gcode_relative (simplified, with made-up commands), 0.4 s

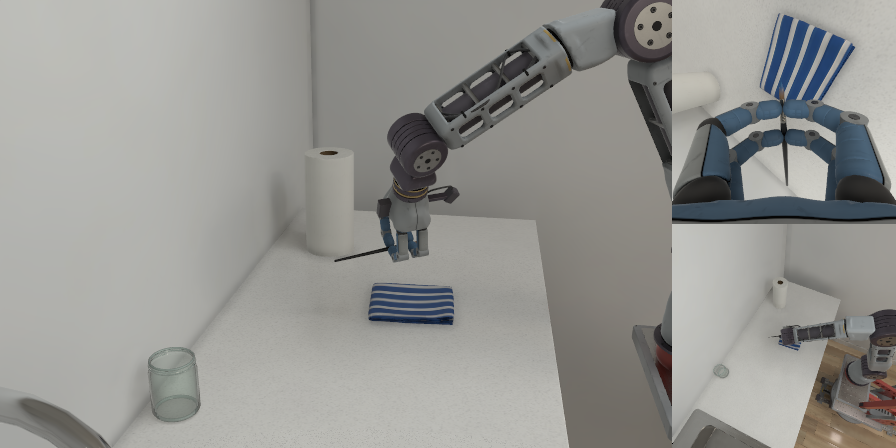R 833 13 1051, 15 -45 -88, -44 77 -47, 0, tips 18 -9 130, 18 7 130, -18 8 130, -18 -9 130. Camera 690 1250 1540, 19 -92 -34, -98 -20 -1

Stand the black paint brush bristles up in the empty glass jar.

G91 G1 X55.2 Y62.1 Z38.6 A-15.0 B0.8 C15.3 S0.0
M100 (index) 0.0 0.0 0.9
M100 (ring) 0.0 1.2 0.1
